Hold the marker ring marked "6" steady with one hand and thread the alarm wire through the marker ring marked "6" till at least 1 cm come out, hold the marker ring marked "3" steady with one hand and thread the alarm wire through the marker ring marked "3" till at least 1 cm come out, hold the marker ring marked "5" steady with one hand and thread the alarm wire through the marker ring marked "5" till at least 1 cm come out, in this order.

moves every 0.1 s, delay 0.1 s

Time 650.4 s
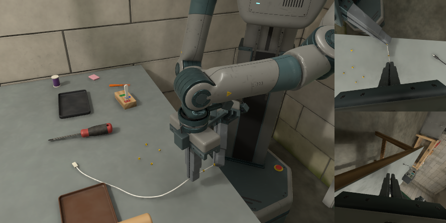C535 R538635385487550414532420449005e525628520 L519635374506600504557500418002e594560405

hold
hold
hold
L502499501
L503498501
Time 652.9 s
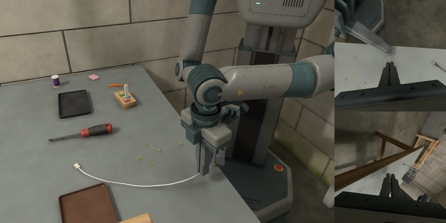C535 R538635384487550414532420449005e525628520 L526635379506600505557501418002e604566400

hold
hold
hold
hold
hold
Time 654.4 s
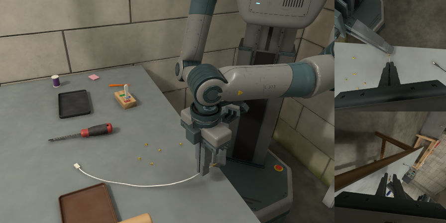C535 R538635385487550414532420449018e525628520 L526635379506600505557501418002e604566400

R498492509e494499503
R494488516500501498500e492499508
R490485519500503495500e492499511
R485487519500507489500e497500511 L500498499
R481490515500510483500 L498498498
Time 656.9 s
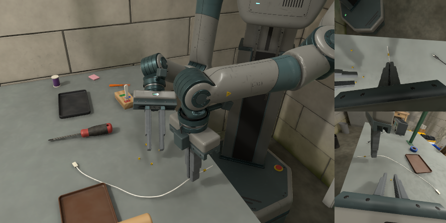C535 R493633397505559420401493489024e535629514 L519635374506600504557500418002e594560405

R498506497500502497500
R500504498
hold
hold
hold
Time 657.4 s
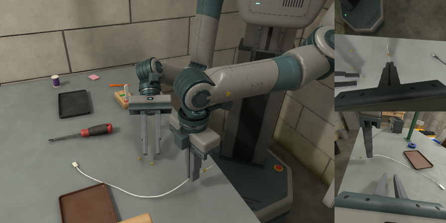C535 R491636395506559419400500493024e536629512 L519635374506600504557500418002e594560405

R501499501
hold
hold
hold
hold
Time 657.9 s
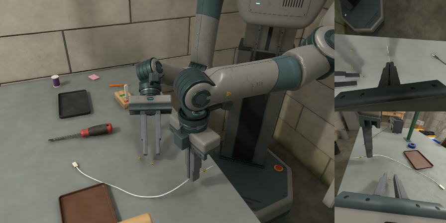C535 R491636395505559419400500493024e536629512 L519635374506600504557500418002e594560405

hold
hold
hold
hold
hold
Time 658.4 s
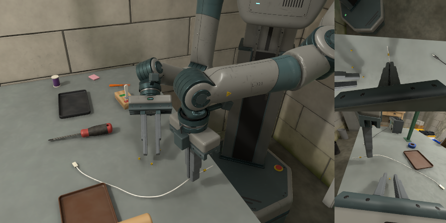C535 R491636395505559419400500493024e536629512 L519635374506600504557500418002e594560405

hold
hold
hold
hold
hold
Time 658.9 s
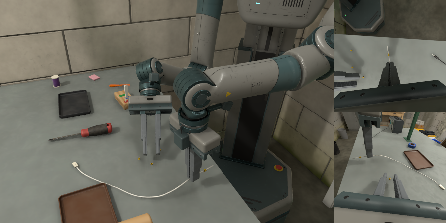C535 R491636395505559419400500493024e536629512 L519635374506600504557500418002e594560405

hold
hold
hold
hold
R501500499500500500497
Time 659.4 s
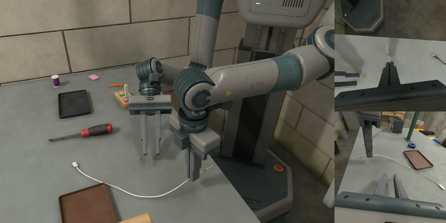C535 R491636395505559419400500493024e536629512 L519635374506600504557500418002e594560405

R501502498
R501506496500500500497
R501509494
R502511493500501500500
R502510493
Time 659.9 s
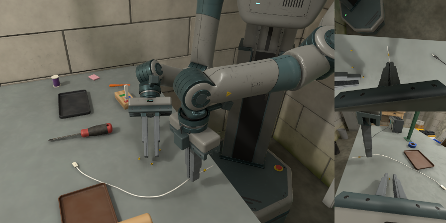C535 R491638394506559419400500493018e536629511 L519635374506600504557500418002e594560405

R501508495
R501505497
R501503498500500501497
R501501499
hold
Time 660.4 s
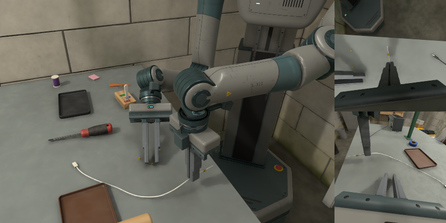C535 R492641392505559419400500494015e538629510 L519635374506600504557500418002e594560405

hold
hold
hold
hold
hold
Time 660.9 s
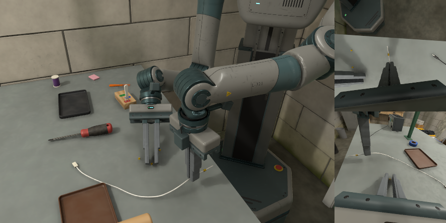C535 R492641392505559419400500494015e538629510 L519635374506600504557500418002e594560405

hold
hold
hold
hold
hold
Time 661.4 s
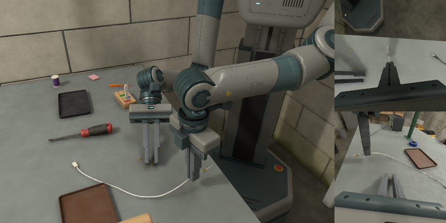C535 R492641392505559419400500494015e538629510 L519635374506600504557500418002e594560405

hold
hold
R501499500500500500497
hold
R501499500500500500497
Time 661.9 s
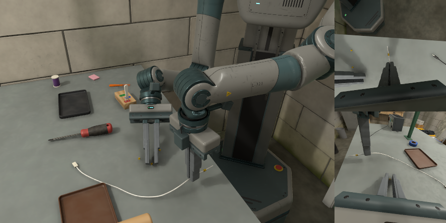C535 R492641392505559419400500494012e538629510 L519635374506600504557500418002e594560405

hold
R501499500500500500497
hold
R501499501
hold
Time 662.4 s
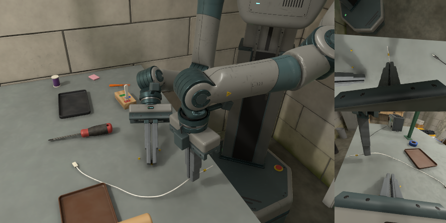C535 R491641392505559420400500494005e538629510 L519635374506600504557500418002e594560405

R501497502
R501494504500500500507
R502489506500499502500e495500504
R505484508500497505500
R511482507500494510500
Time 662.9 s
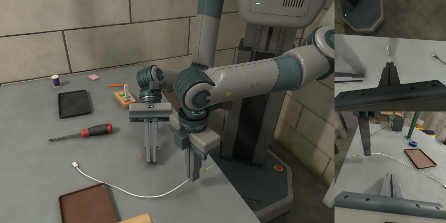C535 R492640393505559420400499494006e537629511 L519635374506600504557500418002e594560405

R518484505500490517500
R524487502499486523500
R528489501499484527500
R529491500500483529500
R530491500500482530500
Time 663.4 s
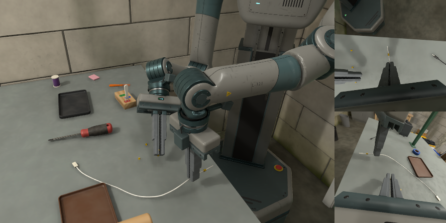C535 R499634394501560420406473479006e536629517 L519635374506600504557500418002e594560405

R530491499500482531500e488500516
R531493499500481531500
R530493500500482531500
R530493500500482531500
R529493500499482531500
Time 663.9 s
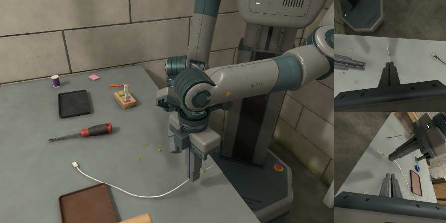C535 R509632394496559419430441460006e532629522 L519635374506600504557500418002e594560405

R529494500500482531500
R529494500500481531500e483498508
R529493500500481530500e481497505
R528494500500482530500e480497504
R528493500500482530500e481497502
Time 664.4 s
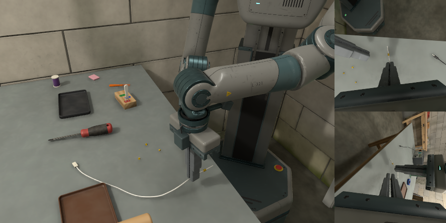C535 R520630394491556417473419448006e528628526 L519635374506600504557500418002e594560405

R527494500500482530500e481497500
R525494500500483529500e482497498
R521496500500486524500e484497497
R516498499500489518500
R511499499500493511500
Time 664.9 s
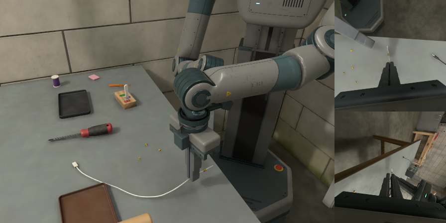C535 R531628394489551415522418448006e520627527 L519635374506600504557500418002e594560405

hold
R504499499
R502499499500500501500
hold
hold
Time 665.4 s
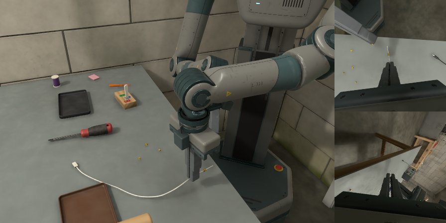C535 R533628393490550414531420449006e519627526 L519635374506600504557500418002e594560405

hold
hold
hold
hold
hold
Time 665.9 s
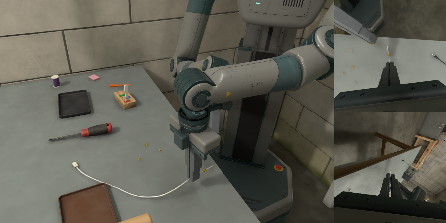C535 R533628393489551414531420449006e519627526 L519635374506600504557500418002e594560405

hold
hold
hold
hold
hold
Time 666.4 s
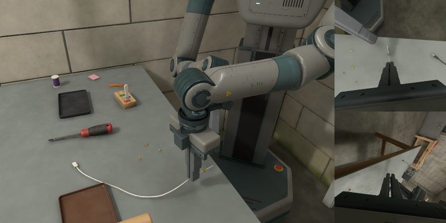C535 R533628393489551414531420449006e519627526 L519635374506600504557500418002e594560405

hold
R503502498
R505505494
R508510488
R511514483
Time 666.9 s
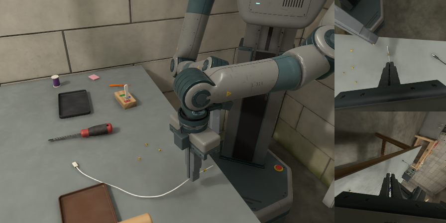C535 R534629392489550414531420449006e521627525 L519635374506600504557500418002e594560405

R512516481
R511514483
R508510487
R505506492
hold
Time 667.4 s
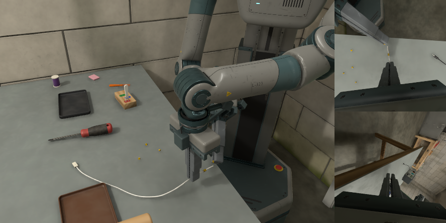C535 R537634386489551414531420449006e525628521 L519635374506600504557500418002e594560405

hold
hold
hold
hold
hold
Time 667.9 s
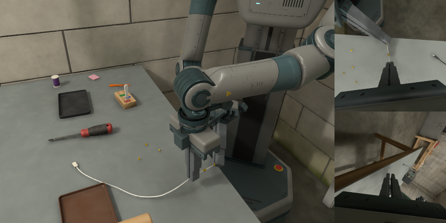C535 R538635385489550414531420449006e525628520 L519635374506600504557500418002e594560405

R501499500
hold
hold
hold
hold
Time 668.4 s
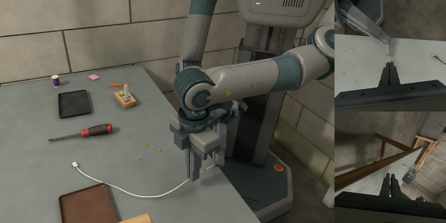C535 R538635384489551414531420449006e525628520 L519635374506600504557500418002e594560405

hold
hold
hold
hold
L502499501
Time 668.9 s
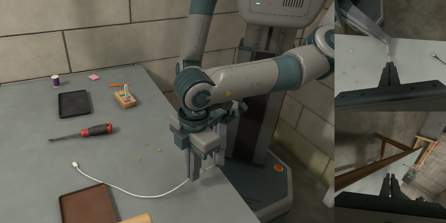C535 R538635384489551414531420449006e525628520 L519635374506600504557500418002e594560405

L503498502
L504498503
L505498503
L505499503
L506499504
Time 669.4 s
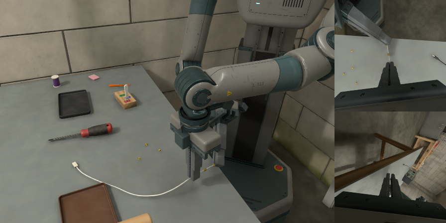C535 R538635384489551414531420449006e525628520 L520635374506600504557500418002e595561404

L508499505
L510498507
L511498507
L511499507501500500500
L509499506
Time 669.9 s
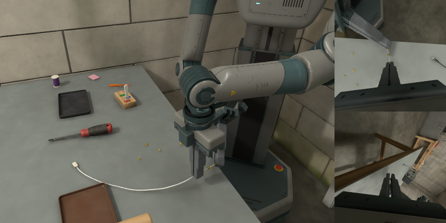C535 R538635384489551414531420449006e525628520 L523635376506600503557500418002e600564402

L507499505
hold
hold
hold
hold
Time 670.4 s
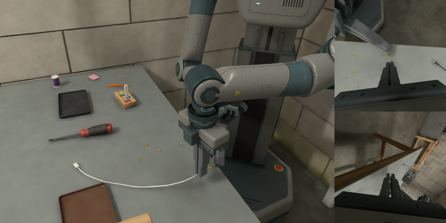C535 R538635384489551414531420449006e525628520 L525635378506600505557500418002e602565401

hold
hold
hold
hold
hold
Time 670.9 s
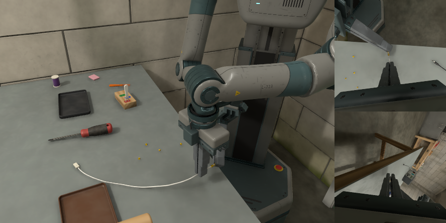C535 R538635384489551414531420449006e525628520 L525635378506600505557500418002e602565401

hold
hold
hold
hold
hold
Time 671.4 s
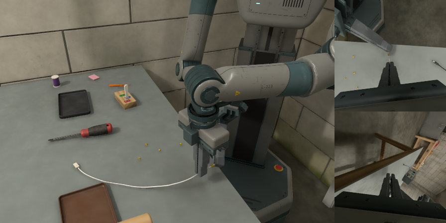C535 R538635384489551414531420449006e525628520 L525635378506600504557500418002e602565401

hold
hold
hold
hold
hold
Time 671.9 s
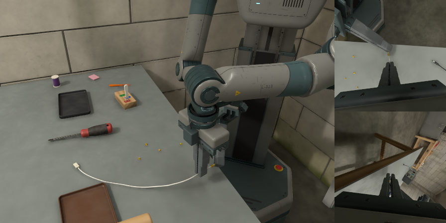C535 R538635384489551414531420449006e525628520 L525635378506600504557500418002e602565401

hold
hold
hold
hold
hold
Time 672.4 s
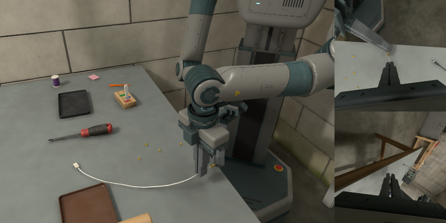C535 R538635384489551414531420449006e525628520 L525635378506600504557500418002e602565401

hold
hold
hold
hold
hold
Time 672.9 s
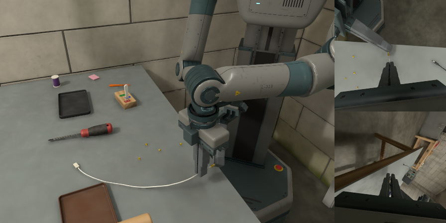C535 R538635384489551414531420449006e525628520 L525635378506600504557500418002e602565401

hold
hold
hold
hold
hold
